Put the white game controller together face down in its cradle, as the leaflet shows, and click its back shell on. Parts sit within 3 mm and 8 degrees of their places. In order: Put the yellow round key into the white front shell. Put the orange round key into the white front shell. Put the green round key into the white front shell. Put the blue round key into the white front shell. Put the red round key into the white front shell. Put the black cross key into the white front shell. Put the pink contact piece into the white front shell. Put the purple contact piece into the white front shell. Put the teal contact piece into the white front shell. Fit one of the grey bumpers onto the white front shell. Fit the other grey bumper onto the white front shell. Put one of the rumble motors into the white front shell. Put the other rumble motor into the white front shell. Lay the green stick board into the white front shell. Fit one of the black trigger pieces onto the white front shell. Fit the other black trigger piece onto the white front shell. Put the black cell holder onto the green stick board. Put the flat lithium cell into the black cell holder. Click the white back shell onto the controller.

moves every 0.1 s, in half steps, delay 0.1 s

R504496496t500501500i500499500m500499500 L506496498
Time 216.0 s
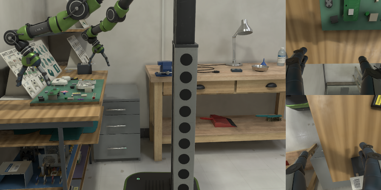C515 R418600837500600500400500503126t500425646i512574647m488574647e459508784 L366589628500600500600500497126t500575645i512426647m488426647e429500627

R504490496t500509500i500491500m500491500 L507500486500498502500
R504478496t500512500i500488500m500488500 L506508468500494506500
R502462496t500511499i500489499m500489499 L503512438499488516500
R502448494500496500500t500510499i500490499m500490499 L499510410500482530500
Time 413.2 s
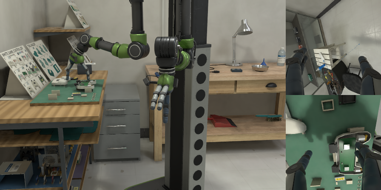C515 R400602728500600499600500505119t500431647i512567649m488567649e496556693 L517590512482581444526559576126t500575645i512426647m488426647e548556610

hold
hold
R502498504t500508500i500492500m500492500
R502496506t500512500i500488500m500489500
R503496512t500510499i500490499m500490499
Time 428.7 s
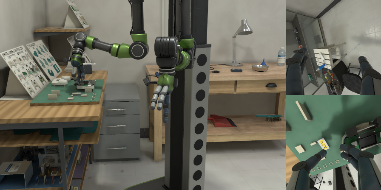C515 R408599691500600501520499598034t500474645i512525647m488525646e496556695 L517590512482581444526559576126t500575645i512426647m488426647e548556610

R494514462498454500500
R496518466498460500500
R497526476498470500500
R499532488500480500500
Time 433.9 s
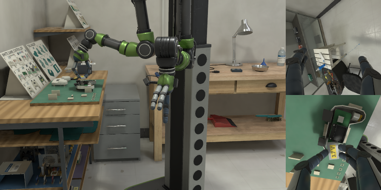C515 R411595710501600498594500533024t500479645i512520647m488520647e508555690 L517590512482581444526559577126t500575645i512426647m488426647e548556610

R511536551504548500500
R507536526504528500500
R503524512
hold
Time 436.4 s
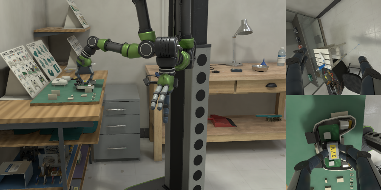C515 R413605718500600499600500504024t500479645i512520647m488520647e510554687 L517590512482581444526559577126t500575645i512426647m488426647e548556610

hold
hold
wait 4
Rt500503499i500497499m500497499
Rt500501500i500499500m500499500
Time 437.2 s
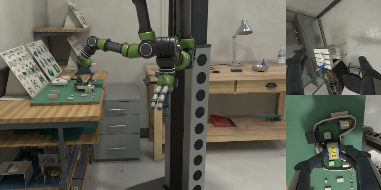C515 R413605718500600499600500504024t500479645i512520647m488521647e510554687 L517590512482581444526559577126t500575645i512426647m488426647e548556610

Rt500499500i500501500m500501500
Rt500498500i500503500m500503500
Rt500498500
hold
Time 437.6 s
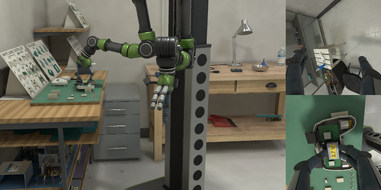C515 R413605718500600499600500504027t500477646i512522647m488522647e510554687 L517590512482581444526559577126t500575645i512426647m488426647e548556610

R502496502t500499500i500501500
R502484502
R502476500
R502480500
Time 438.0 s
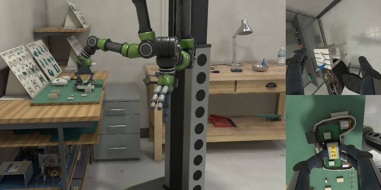C515 R413604718500600499600500504030t500476646i512523647m488523647e510554687 L517590512482581444526559576126t500575645i512426647m488426647e548556610

hold
hold
R500498502
hold
hold
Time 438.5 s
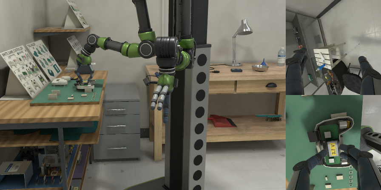C515 R413602718500600499600500504030t500476646i512523647m488524647e510554687 L517590512482581444526559576126t500575645i512426647m488426647e548556610

hold
R487496511t500493500i500506500m500506500
R469494526t500485500i500515500m500514500
R441492547t500480500i500520500m500520500
R418494566500498500500
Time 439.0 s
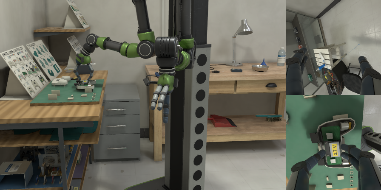C515 R411601720500600499600500504043t500469646i512529647m488529647e507554688 L517590512482581444526559577126t500575645i512426647m488426647e548556610

R398496581
R387498590
R383498592500498502500
R383498594t500499500
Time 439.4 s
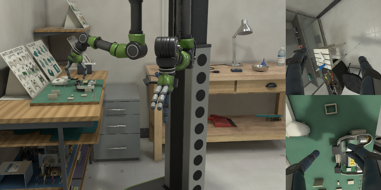C515 R396601732501600499600499505072t500455646i512544647m488544647e490556696 L517590512482581444526559577126t500575645i512426647m488426647e548556610

R385500594502498502500
R385502594502498500500
R391510586
R404520577502498502500
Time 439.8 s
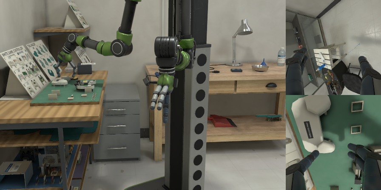C515 R376601747501600499600499506073t500454646i512544647m488544647e468553707 L517590513482581444526559576126t500575645i512426647m488426647e548556610

R431530557
R458532536
R483524515
hold
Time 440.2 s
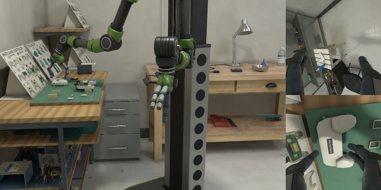C515 R362606758501600499600499507073t500454646i512544647m488544647e454547716 L517590513482581444526559576126t500575645i512426647m488426647e548556610

hold
hold
hold
hold
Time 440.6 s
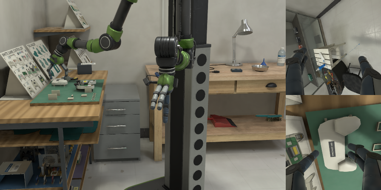C515 R361607758500600500600500507073t500454646i512544647m488544647e454546717 L517590513482581444526559576126t500575645i512426647m488426647e548556610

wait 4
R502502500
R502508500
R502514500
R502516500
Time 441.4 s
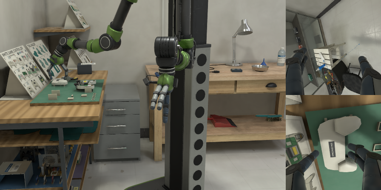C515 R361608758500600500600500507073t500454646i512544647m488544647e453546717 L517590513482581444526559576126t500575645i512426647m488426647e548556610

R502516500
R502512500500500500500
R502508498
hold
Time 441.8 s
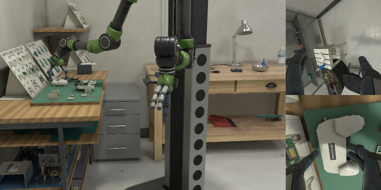C515 R361611759500600500600500507073t500454646i512544647m488544647e453546717 L517590513482581444526559576126t500575645i512426647m488426647e548556610

hold
hold
Rt500504500i500496500m500496500
Rt500505500i500495500m500495500
Rm500495500
